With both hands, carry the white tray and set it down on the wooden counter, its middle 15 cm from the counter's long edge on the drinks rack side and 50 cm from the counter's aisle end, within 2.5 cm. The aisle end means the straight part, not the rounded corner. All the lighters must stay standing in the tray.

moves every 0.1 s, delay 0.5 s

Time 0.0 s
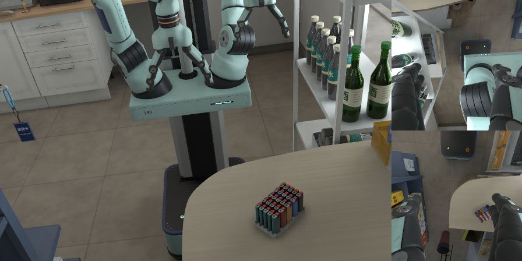C534 R470641521500600500600500502152t500408677i515590678m485590678e412575588 L542646603500600500400500498152t500592677i515409678m485409678e526575690

hold
R500502500 L500502500
R500508500e500508500 L500508500e500508500
R500516500e500517500 L500516500e500517500
R500523500e500522500 L500523500e500522500
R500527500e499522500 L500527500e500521500
R500524500e499521500 L500524500e500521500
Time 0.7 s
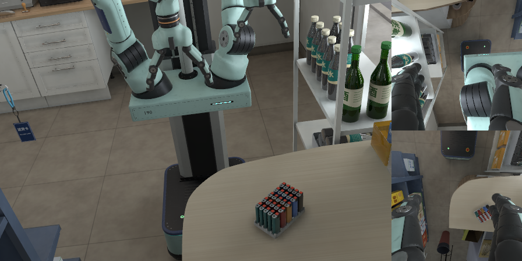C534 R470641521500600500600500502152t500408677i515590678m485590678e412575588 L542646602500600500400500498152t500592677i515409678m485409678e526575690

R500522500e500521500 L500521500e500521500
R500521500e500521500 L500521500e500521500
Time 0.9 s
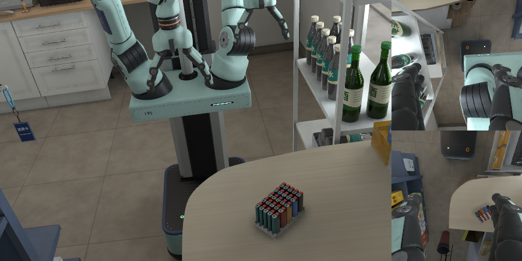C534 R470643521500600500600500502152t500408677i515590678m485590678e412576588 L542649603500600500400500498152t500592677i515409678m485409678e526576690

R500521500e500521500 L500521500e500521500
R500520500e500521500 L500520500e500521500
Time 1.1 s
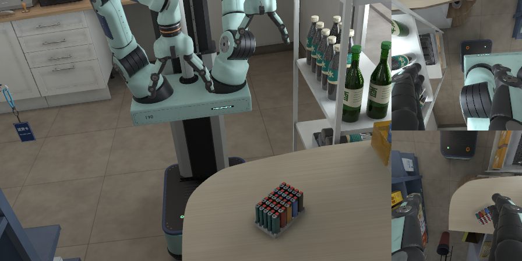C534 R470649521500600500600500502152t500408677i515590678m485590678e412581588 L542654602500600500400500498152t500592677i515409678m485409678e526581690

R500519500e500521500 L500519500e500521500
R500515500e501521501 L500516500e500521500
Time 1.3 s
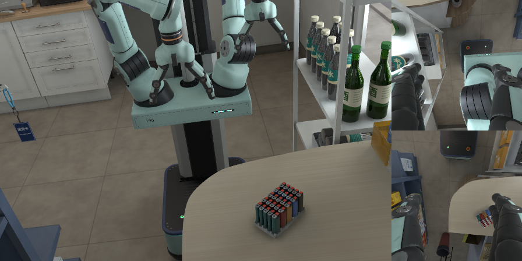C534 R470654521500600500600500502152t500408677i515590678m485590678e412585588 L542659602500600500400500498152t500592677i515409678m485409678e526586690

R500509500e501515501 L500509500e500516500
hold
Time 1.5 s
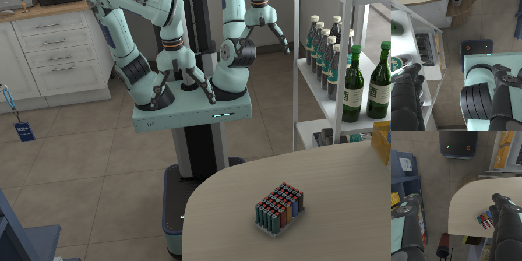C534 R470659521500600500600500502152t500408677i515590678m485590678e412590588 L542664603500600500400500498152t500592677i515409678m485409678e526590690

hold
hold
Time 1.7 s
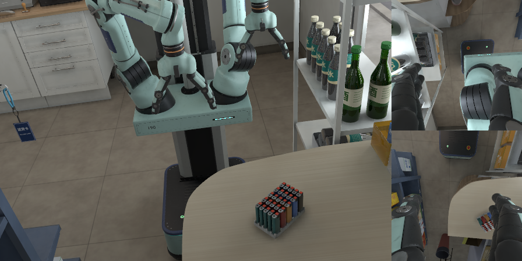C534 R470663521500600500600500502152t500408677i515590678m485590678e412594588 L542668602500600500400500498152t500592677i515409678m485409678e526595690

hold
L500500499
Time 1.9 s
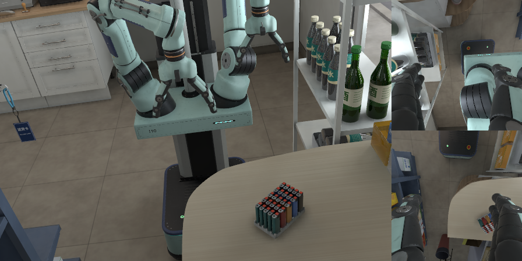C534 R470666521500600500600500502152t500408677i515590678m485590678e412599588 L542672602500600500400500498152t500592677i515409678m485409678e526599690

R504502497501504497500t500504500i500497500m500497500 L499501491499501501500t500496500i500504500m500504500
R508505493501508494500t500507500i500493500m500493500 L499502481497503503500t500493500i500508500m500508500
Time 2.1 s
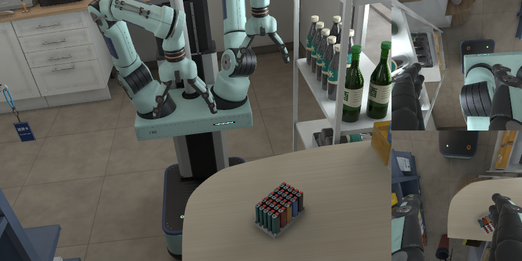C534 R470666521500600500600500502152t500408677i515590678m485590678e412601588 L542672602500600500400500498152t500592677i515409678m485409678e526601690

R512509490502512492500t500509500i500490500m500490500 L499503469496505504500t500490500i500510500m500510500
R515511489503516489500t500510500i500490500m500490500 L499503461495506504500t500490500i500510500m500510500
R516513487503519486500t500509500i500490500m500490500 L498503453495507504500t500491500i500510500m500510500
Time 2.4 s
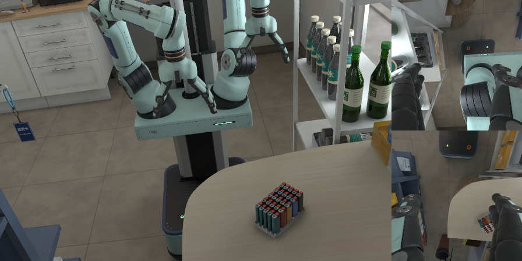C534 R470666521500600500600500502152t500408677i515590678m485590678e412600588 L542672602500600500400500498152t500592677i515409678m485409678e526601690

R516516487503521484500t500507499i500490499m500490499 L498503448495508504500t500493500i500510500m500510500
R516517488504522484500t500506499i500490499m500490499 L498503445495509503500t500494500i500510500m500510500
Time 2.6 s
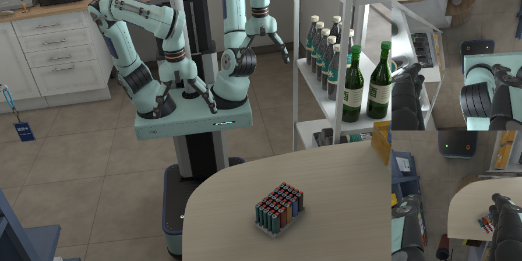C534 R470666521502600500600498500152t500409677i515589678m485589678e412601588 L542672601500600499400500498152t500591677i515411678m485411678e526600689

R516517489504522484500t500506500i500490500m500490500 L499503445494509503500t500494500i500510500m500510500
R515517489503522483500t500507500i500495500m500495500 L499502446493510503500t500493500i500504500m500504500
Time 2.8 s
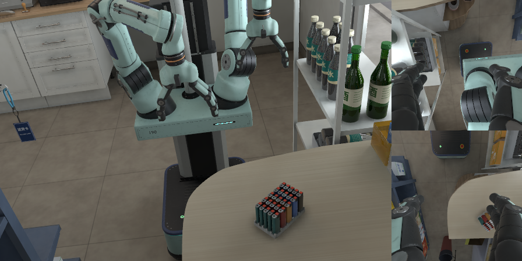C534 R473668518507600501599493491144t500416677i515582679m485582679e412602586 L542672595497600497400497502144t500584677i515418678m485418678e530598684

R513517490503523483500t500508500i500495500m500495500 L499502446493511502500t500493500i500504500m500504500
R513517491503523483500t500501500i500499500m500499500 L498503445494511502500t500497500i500500499m500500499
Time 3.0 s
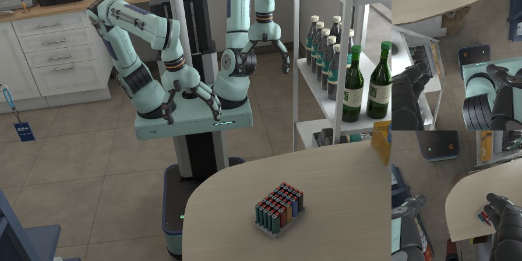C534 R477671516517599502596484478131t500422677i515576679m485576679e410603584 L541673585493600494400494507131t500578677i515424678m485424678e535595677

R514518491503522484500t500502501i500494500m500494500 L498503445494510502500t500499500i500506500m500506500
R514519491503522484500t500499500i500499500m500499500 L499504445493510502500t500502500i500501500m500501500
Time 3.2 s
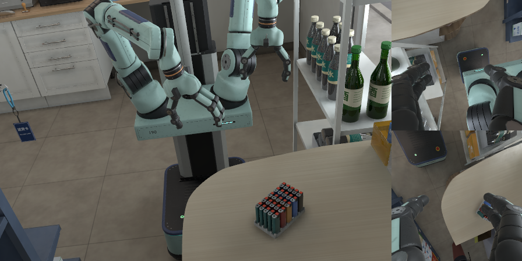C534 R481675513528596501589474462120t500426677i515569678m485569678e408603583 L541674573491599492401492514121t500574677i515431678m485431678e541593667

R513518492503522483500t500503500i500499500m500499500 L499504445493511501500t500498499i500502500m500502500
R512518492503522483500t500503500i500499500m500499500 L499504446493512501500t500497500i500502500m500502500
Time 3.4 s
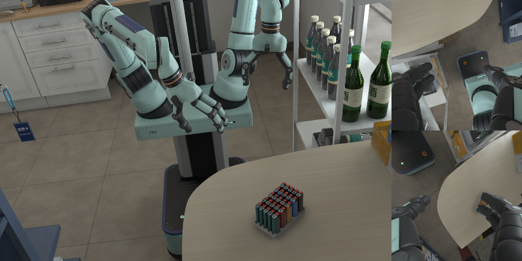C534 R485678511539592498578466447112t500430677i515564678m485564678e405604583 L541674562488599489403490522112t500570677i515435678m485435678e546592657

R513519492504522484500t500509500i500494500m500494500 L499505445493512501500t500489500i500508500m500508500
R513519492504522484500t500502500i500501500m500501500 L499506447493511501500t500499500i500499500m500499500
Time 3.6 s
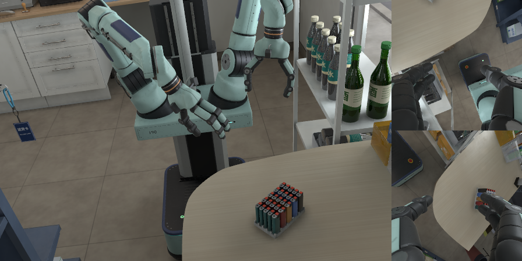C534 R488682508549587493563459434106t500434677i515563678m485563678e402603584 L540675550485598487405490530108t500566677i515437678m485437678e551592647

R513519492503522485500 L499507448493511500500t500500499i500497500
R512519493503521486500 L498508450493511500500i500496500m500496500
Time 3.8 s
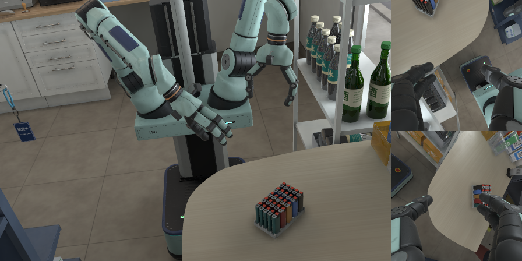C534 R491686506557581487547455424104t500433677i515560678m485560678e401604584 L539675538483597484408490537106t500567677i515439678m485439678e555593637

R511519494503520486500 L498509452493511500500
R511519493502519486500e478533467 L498510453493510500500
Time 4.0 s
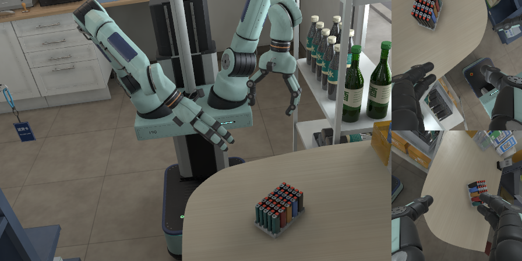C534 R494689504563574479528452417103t500435677i515561678m485561678e398604583 L539676526480596482412490546104t500565677i515439678m485439678e558595627

R511517493502519486500e486534467 L497512453493510500500
R513516493503520486500e498532470 L497515454493511500500
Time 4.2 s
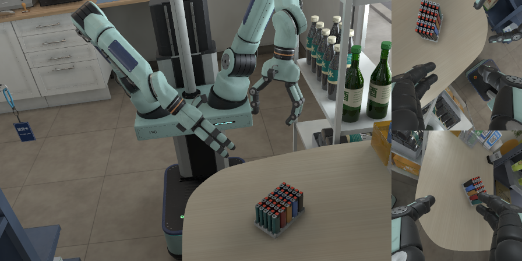C534 R497693502568568471509453412096t500439677i515558678m485558678e397606581 L539678515478595480416492554095t500560677i515443678m485443678e561598617

R514519492503521485500e510530472 L497519454493511499500t500500501
R514520492503520485500e521526474 L496523455493511499500
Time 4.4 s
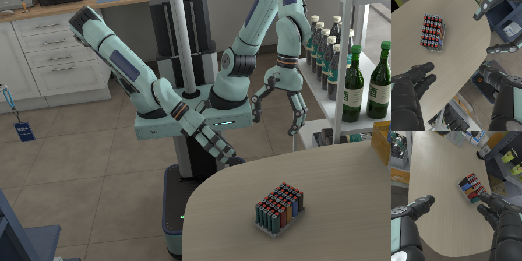C534 R500697500569562461490455411101t500438677i515561678m485561678e394609577 L538679504476594478421494561101t500562676i515439678m485439678e563602607

R514519492502519486500e526525476 L495527460493510499500
R513519492502518487500e526527477 L494529467494508499500
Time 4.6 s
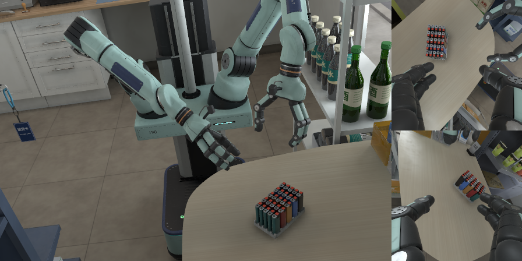C534 R502701498568556453473459413101t500437677i515561678m485561678e390616570 L537681494474593476426497567101t500562676i515439678m485439678e564606599

R512518491502515490500e522528479 L494528477496505499500
R510515491501510494500e518523484 L495523485
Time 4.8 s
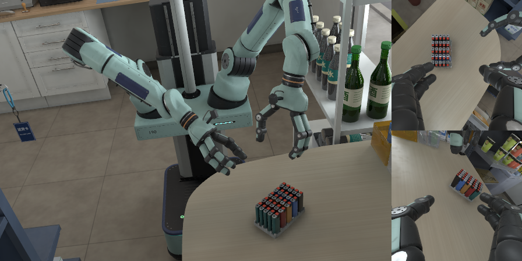C534 R505704496566550444457465417101t500437677i515561678m485561678e389622564 L537685484472592474432500573101t500562676i515439678m485439678e565611590

R508511493500505497500 L496516492
R505508495 L498510497
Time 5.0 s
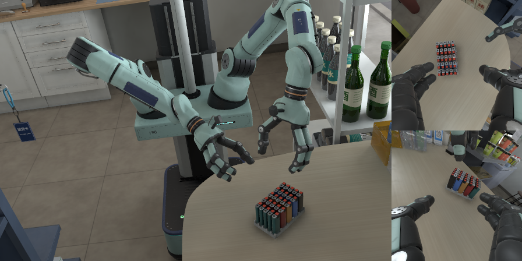C534 R507709494562545436441472424101t500437677i515561678m485561678e393628559 L535689474470591472438503578101t500563677i515439678m485439678e565618582

R502504497 L499504499
hold
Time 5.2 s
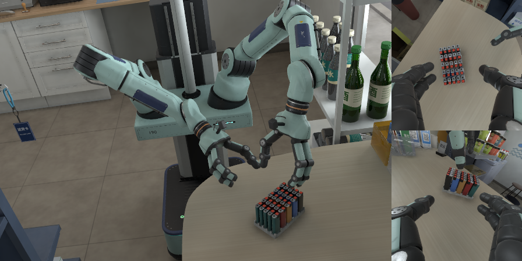C534 R510713492557540428429480432101t500437677i515561678m485561678e399633554 L534696467469590471443507582101t500563677i515439678m485439678e564624575

hold
R500500500 L497508497
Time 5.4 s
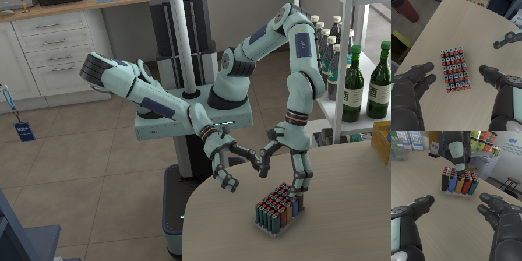C534 R512716490553538424423485438101t500437677i515561678m485561678e402639550 L533701463469590470445508583101t500563677i515439678m485439678e564627572

L494518492
L491526489
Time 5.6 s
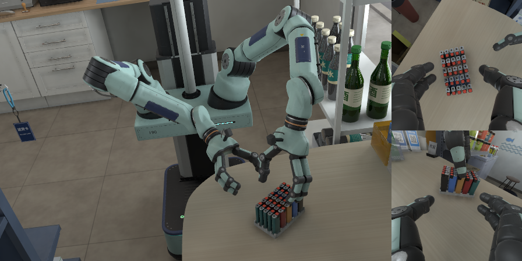C534 R514718489553538424422486439101t500437677i515561678m485561678e404641549 L532703463469590470445508583101t500563677i515439678m485439678e564628571

L490528487
L490530487e499520485
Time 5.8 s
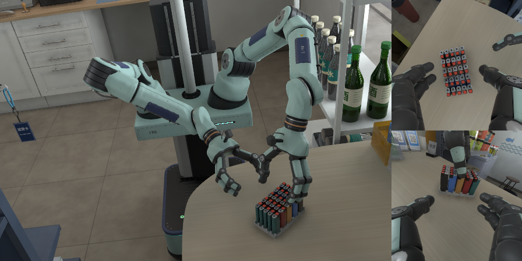C534 R514718488553537424422485439101t500437677i515561678m485561678e404641549 L532704463469590470445508583101t500563677i515439678m485439678e564628571

L490530487499499500500
L492526489
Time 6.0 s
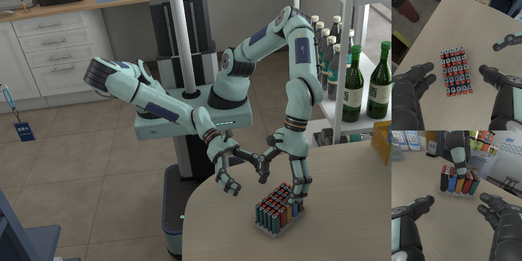C534 R514718488553537424422485439101t500437677i515561678m485561678e404641549 L532705462469590470444508583101t500563677i515439678m485439678e564629570

L492520492
L495514495
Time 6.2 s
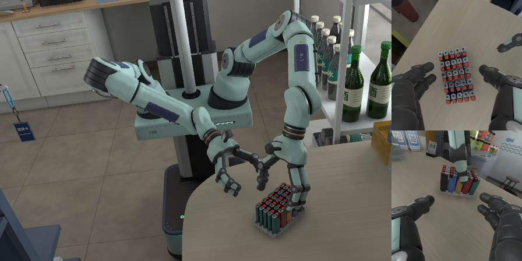C534 R514718488553537424422485439101t500437677i515561678m485561678e404641549 L530710460469590470445508583101t500563677i515439678m485439678e563632567

L497509497
L499503499
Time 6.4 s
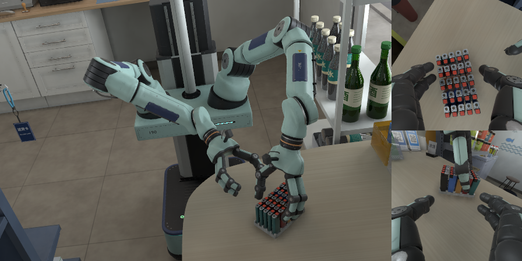C534 R514718488553537424422485439101t500437677i515561678m485561678e404641549 L528717457469590470445508583101t500563677i515439678m485439678e562636564

hold
hold
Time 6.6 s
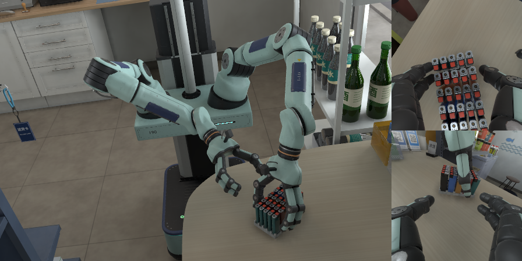C534 R514718488553537424422485439101t500437677i515561678m485561678e404641548 L526723454469590470444508582101t500563677i515439678m485439678e562640561

Lt500500499
Lm500510500
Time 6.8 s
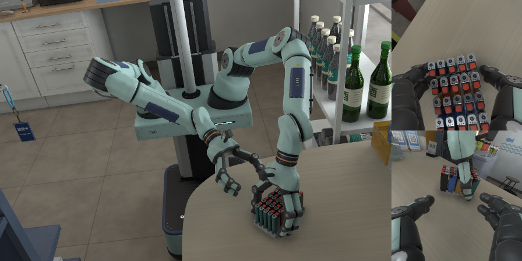C534 R514718488553537424422485439101t500437677i515561678m485561678e404641548 L525726453469590470444508582101t500563677i515439678m485439678e561642559

Lt500486500m500516500
Lt500485500m500515500
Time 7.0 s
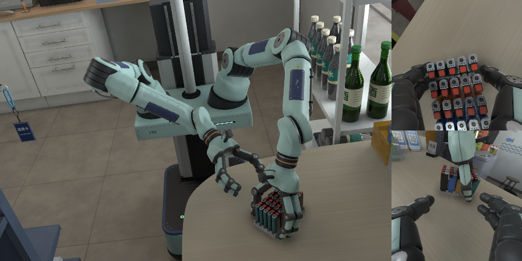C534 R514718488553537424422485439101t500437677i515561678m485561678e404641548 L524727453469590469444509582101t500562677i515439678m485439678e561642559

Lt500479499m500512500
Lt500485499m500509500
Lt500485498m500514499
